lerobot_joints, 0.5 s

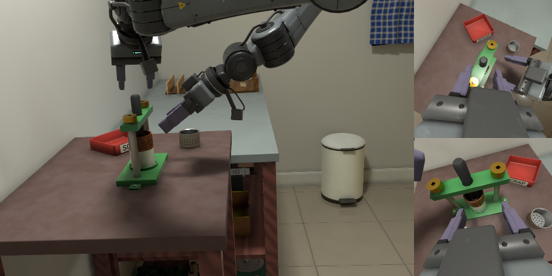R joints -25 12 -38 92 41 -14 14, 331 -150 966, 79 -8 -60, -10 -100 0, 77. L joints -6 -10 -16 94 -45 -60 -18, 388 -93 1072, 21 -60 -77, -96 -25 -7, 47. Torso joints 743. Base. Camera 197 819 1231, 5 -95 -31, -100 -3 -7
{"right_j1.pos": -25.4, "right_j2.pos": 12.3, "right_j3.pos": -38.4, "right_j4.pos": 92.0, "right_j5.pos": 40.7, "right_j6.pos": -14.0, "right_j7.pos": 13.6, "right_grip.pos": 82, "left_j1.pos": -6.3, "left_j2.pos": -10.0, "left_j3.pos": -16.2, "left_j4.pos": 93.6, "left_j5.pos": -45.2, "left_j6.pos": -59.7, "left_j7.pos": -18.3, "left_grip.pos": 50, "t1.pos": 742.8, "forward.pos": 0.0, "left.pos": 0.0, "turn_left.pos": 0.0}

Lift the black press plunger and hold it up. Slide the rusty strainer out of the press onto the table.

{"right_j1.pos": -24.2, "right_j2.pos": 11.7, "right_j3.pos": -40.1, "right_j4.pos": 89.5, "right_j5.pos": 40.1, "right_j6.pos": -9.7, "right_j7.pos": 13.5, "right_grip.pos": 82, "left_j1.pos": -6.0, "left_j2.pos": -9.2, "left_j3.pos": -17.7, "left_j4.pos": 93.9, "left_j5.pos": -44.3, "left_j6.pos": -58.9, "left_j7.pos": -10.9, "left_grip.pos": 50, "t1.pos": 742.5, "forward.pos": -0.1, "left.pos": -0.2, "turn_left.pos": 0.0}
